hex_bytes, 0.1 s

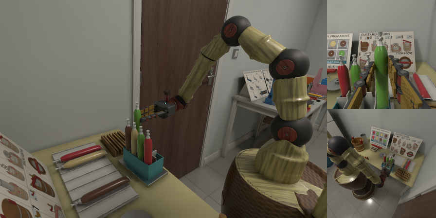R -74 329 709, -68 4 -73, -73 -1 68, 29. Base. Camera 540, 3 37 93, 100 -7 0

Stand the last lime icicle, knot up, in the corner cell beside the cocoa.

78D7F28067247F280BFF1800800800
